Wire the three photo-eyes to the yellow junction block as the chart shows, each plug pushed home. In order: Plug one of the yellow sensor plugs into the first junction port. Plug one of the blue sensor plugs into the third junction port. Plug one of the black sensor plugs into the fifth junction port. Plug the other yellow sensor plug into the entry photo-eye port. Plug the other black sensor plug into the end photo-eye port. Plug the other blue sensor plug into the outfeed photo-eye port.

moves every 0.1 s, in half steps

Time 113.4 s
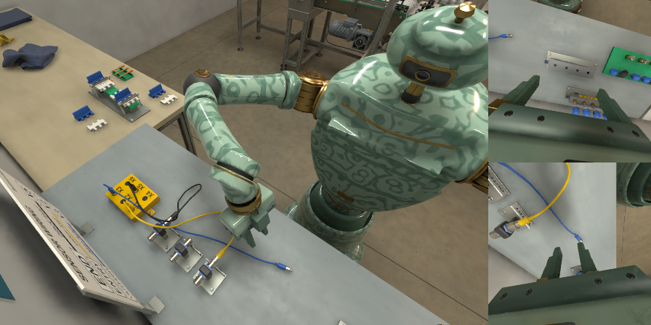C552 R504637294521596480571499570031e470590373 L566608237501600500578500438110e635572249

R546528479499464498500
R546536479500464500500
R545546482498464501500
R541548484498468501500
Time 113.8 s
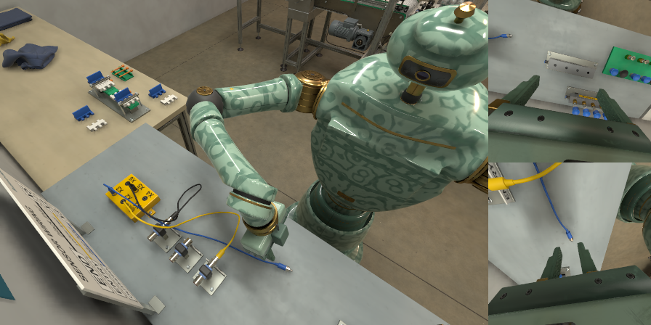C552 R513645289525596486549499587031e472596364 L566608237501600500578500438110e635572249

R533544486499474498500
R521536489499480498500
R513524495500488500500
R508512498500494500500
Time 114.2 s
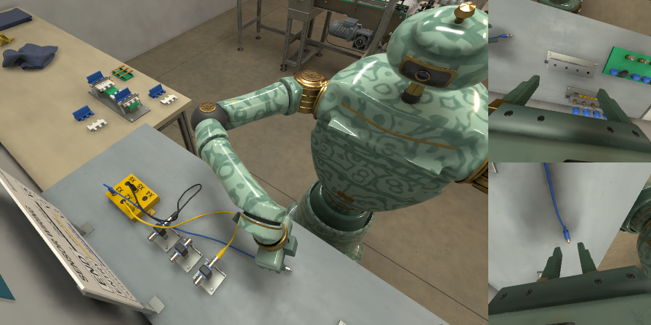C552 R519653287528596490535499594031e474602358 L566608237501600500578500438110e635572249

R504506500
hold
hold
hold
hold
